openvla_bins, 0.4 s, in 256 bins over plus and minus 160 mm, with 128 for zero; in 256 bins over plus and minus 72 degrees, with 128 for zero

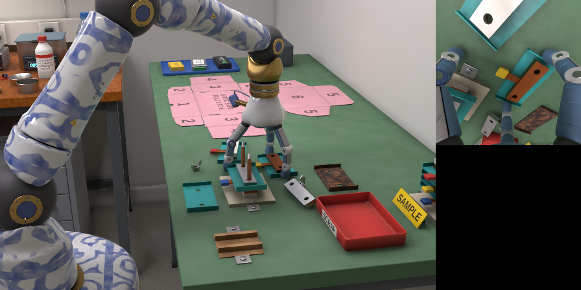R 96 35 1202, 2 92 38, 98 -9 17, 121, tips 0 -77 147, 57 29 148, -57 29 148. Base. Camera 1362, -2 -92 -38

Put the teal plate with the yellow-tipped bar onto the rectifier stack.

128 120 125 128 128 128 189 128 128 128 128 129 128 129 129 128 128 128 128
